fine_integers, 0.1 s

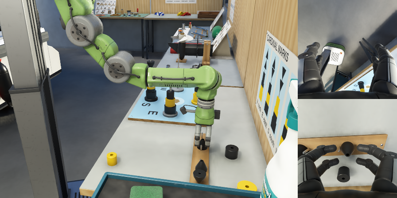R 528 -362 39, 0 1 -100, 43 91 0, 42, tips 18 -30 131, 18 28 131, -18 28 131, -18 -28 131. L 146 622 257, 0 0 -100, 97 23 0, 126, tips 18 74 147, 18 -74 147, -18 -74 147, -18 74 147. Base. Camera 158 -1181 598, 18 90 -40, 98 -20 -1
52776,-36225,3932,-6834,-30635,-75,4221,1843,-2997,13100,1842,2824,13073,-1842,2829,13078,-1842,-2847,13071,14577,62196,25720,19485,24635,26,12610,1842,7399,14658,1842,-7406,14655,-1842,-7406,14655,-1842,7407,14654,0,0,0

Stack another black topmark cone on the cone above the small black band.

52876,-36289,1668,-6853,-30698,-77,4556,1843,-3077,13097,1842,3050,13087,-1842,3057,13092,-1842,-3072,13085,14581,62195,25721,19477,24625,35,12610,1842,7402,14656,1842,-7410,14652,-1842,-7410,14652,-1842,7410,14652,10,0,-1
